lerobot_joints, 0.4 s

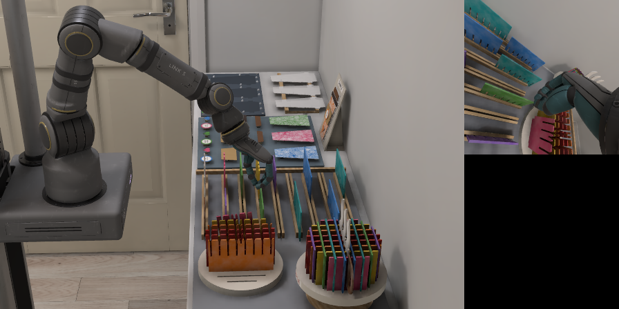R joints 58 14 56 120 -54 29 58, 483 -63 944, -7 -3 -100, 93 -37 -6, 0, tips 13 37 102, 17 46 104, 3 47 104. Torso joints 531. Base. Camera 390 -1490 1811, 2 87 -49, 100 -3 0
{"j1.pos": 57.9, "j2.pos": 14.1, "j3.pos": 56.5, "j4.pos": 120.5, "j5.pos": -53.8, "j6.pos": 28.9, "j7.pos": 58.4, "grip.pos": 0, "thumb_x.pos": 12.8, "thumb_y.pos": 36.7, "thumb_z.pos": 102.1, "index_x.pos": 17.0, "index_y.pos": 45.8, "index_z.pos": 103.8, "middle_x.pos": 3.5, "middle_y.pos": 47.0, "middle_z.pos": 103.8, "t1.pos": 530.7, "forward.pos": 0.0, "left.pos": 0.0, "turn_left.pos": 0.0}

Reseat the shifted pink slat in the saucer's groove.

{"j1.pos": 50.8, "j2.pos": 12.0, "j3.pos": 50.0, "j4.pos": 119.7, "j5.pos": -57.6, "j6.pos": 39.7, "j7.pos": 81.0, "grip.pos": 8, "thumb_x.pos": 12.4, "thumb_y.pos": 29.8, "thumb_z.pos": 104.7, "index_x.pos": 17.9, "index_y.pos": 48.9, "index_z.pos": 105.6, "middle_x.pos": 3.5, "middle_y.pos": 48.8, "middle_z.pos": 105.7, "t1.pos": 530.7, "forward.pos": 0.1, "left.pos": 0.2, "turn_left.pos": 0.0}
